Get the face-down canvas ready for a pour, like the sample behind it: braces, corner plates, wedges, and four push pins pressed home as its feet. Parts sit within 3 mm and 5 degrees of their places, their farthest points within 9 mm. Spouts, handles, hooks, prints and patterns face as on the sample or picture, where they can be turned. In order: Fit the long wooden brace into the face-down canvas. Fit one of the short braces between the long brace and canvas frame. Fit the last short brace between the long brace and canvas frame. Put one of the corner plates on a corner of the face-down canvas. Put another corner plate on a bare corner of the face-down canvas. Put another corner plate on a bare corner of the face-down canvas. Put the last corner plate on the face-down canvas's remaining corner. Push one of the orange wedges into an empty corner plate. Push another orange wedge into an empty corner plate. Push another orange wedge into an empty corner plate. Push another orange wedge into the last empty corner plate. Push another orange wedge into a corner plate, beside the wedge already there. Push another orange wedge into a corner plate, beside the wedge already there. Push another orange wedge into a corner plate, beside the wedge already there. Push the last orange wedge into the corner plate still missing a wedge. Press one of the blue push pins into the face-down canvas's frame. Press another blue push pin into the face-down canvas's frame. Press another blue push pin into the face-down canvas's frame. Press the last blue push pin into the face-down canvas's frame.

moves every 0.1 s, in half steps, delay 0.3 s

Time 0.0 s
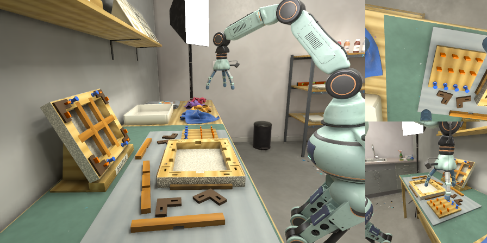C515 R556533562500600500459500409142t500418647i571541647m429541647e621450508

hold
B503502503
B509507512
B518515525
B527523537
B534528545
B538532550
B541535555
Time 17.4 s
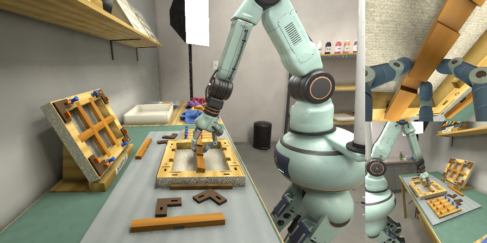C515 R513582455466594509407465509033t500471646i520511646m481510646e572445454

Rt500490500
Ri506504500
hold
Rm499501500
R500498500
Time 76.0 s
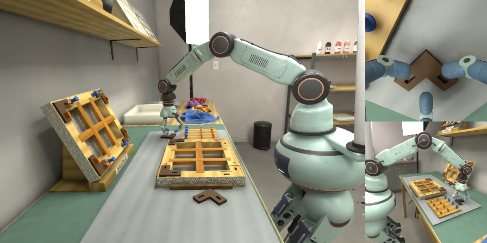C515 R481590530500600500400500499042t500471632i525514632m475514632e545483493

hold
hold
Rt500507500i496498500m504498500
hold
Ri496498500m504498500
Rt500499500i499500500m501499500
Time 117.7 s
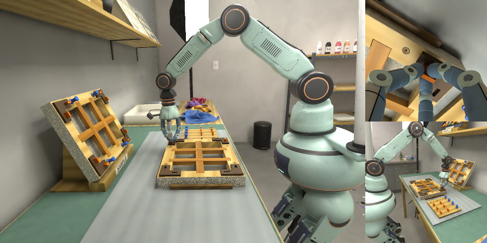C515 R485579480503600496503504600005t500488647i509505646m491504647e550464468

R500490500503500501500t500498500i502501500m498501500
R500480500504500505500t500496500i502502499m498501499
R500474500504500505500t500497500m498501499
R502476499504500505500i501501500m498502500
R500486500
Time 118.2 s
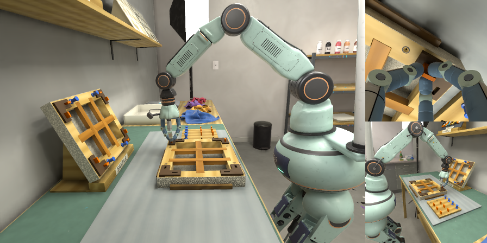C515 R485578480503600498503502600009t500487647i511506647m489505647e551464468

R500494500t500501500i501500500m499501500
hold
hold
R500502500t500505500i496498501m505498500
R499504503t500505500i497498501m504498500
R498504505t500506500i496498500m505497500
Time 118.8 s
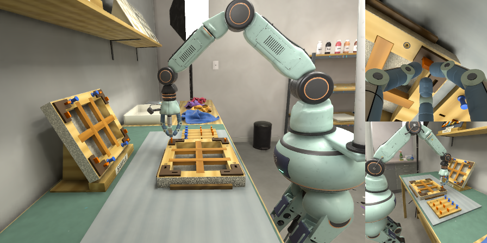C515 R485574480500600500503500600013t500486647i512507646m487507647e554460467

R498502505t500506500i495497500m505497500
R500502504t500505500i495497500m505497500
R502506504t500502499i498499499m502499499
R501512502t500506497i493496496m507496496
R500518500
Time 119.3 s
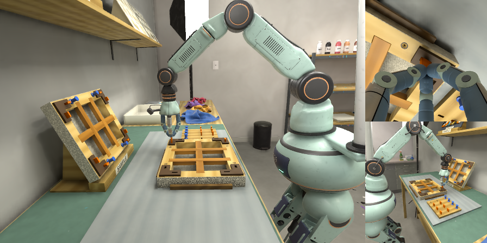C515 R485574481500600500503500600000t500493648i508504648m493504648e553461467

R502526499t500507497i492495495m508494495
R504532500t500510495i487492492m513491492
R503538501t500512494i484490490m516489490
R503538501
R503532503
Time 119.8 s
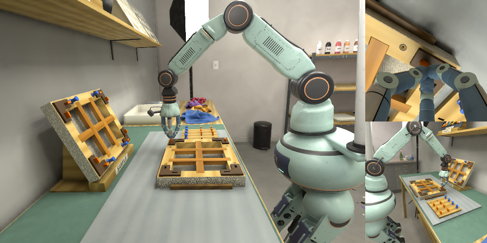C515 R485577481499600500503500600000t500495646i507505647m494505647e553462468

hold
hold
R503530501t500510495
R501520502
R501508502
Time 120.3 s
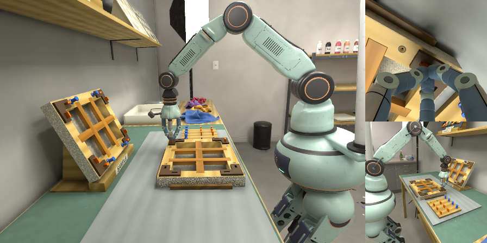C515 R485579481499600500503500600000t500496645i506506647m494506647e552462468

R500488500
R498468501
R498460501
R500470500
R500486500
R500496500
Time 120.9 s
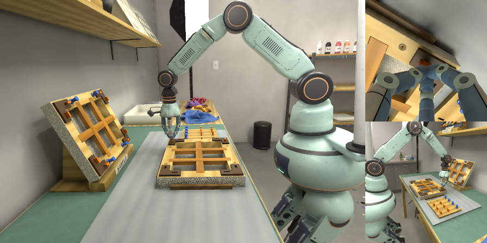C515 R485574482500600500503500600000t500495647i506504647m494504647e554460467

hold
hold
R508492507t500510494i487492491m513491491
R517484518t500500497i497498495m503497495
R536486540t500489500i507504499m492504499
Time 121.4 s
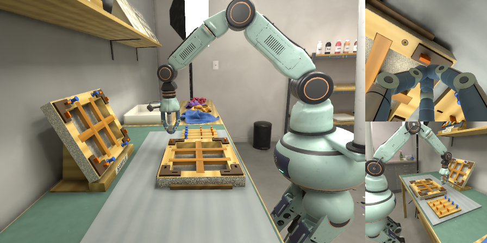C515 R485571482500600500503500600000t500495647i506504647m494504647e555459467

R551492558t500486500i511506500m489506500
R562498568500502500500i509506501
R568504574
R569512576t500499500
R568516574i501500500
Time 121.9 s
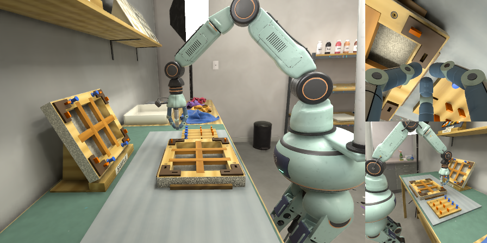C515 R494568492499600500504500600016t500483646i513508646m487508646e560455470

R568520574499502498500i500499500
R567524573m500499500
R559532565
R550540556
R531548534
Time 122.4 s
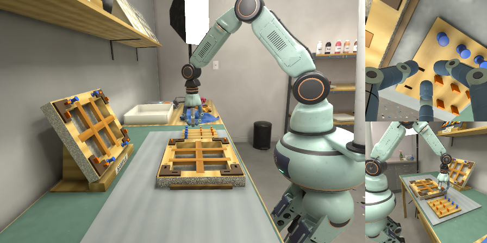C515 R513572512500600499505501600023t500480646i517510646m483510647e567451479

R513548514
R504540503
R500530500
R500516500
hold
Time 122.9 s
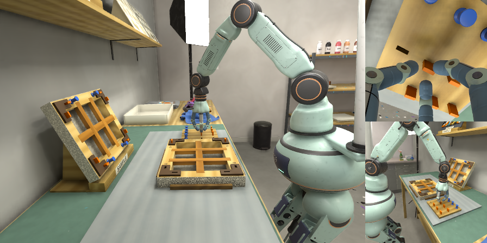C515 R522584523500600500505500600023t500480646i516509646m483509647e567455487

hold
hold
Rt500508500i492496500m508496500
hold
hold
Ri497498500
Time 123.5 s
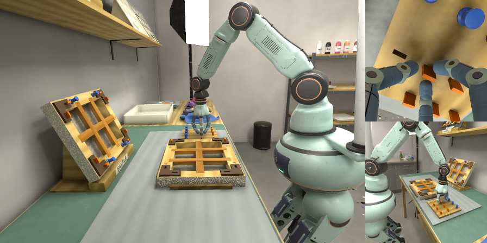C515 R522587523500600500505500600022t500481646i516509646m483509647e565457488

Ri498498500m503499499
Rt500501500i497498499m504498498
Rt500502501i496497499m506497498
Ri495497498m506497497
Rt500503499i494497497m507497497
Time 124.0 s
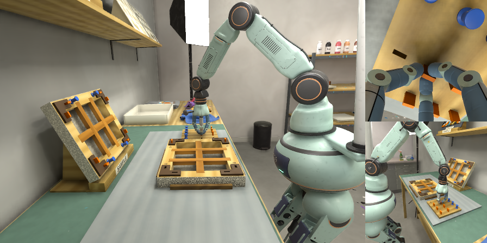C515 R522587523500600500505500600008t500488647i510505647m490506647e565457488

Ri493498496
hold
hold
R500484500
R498466496
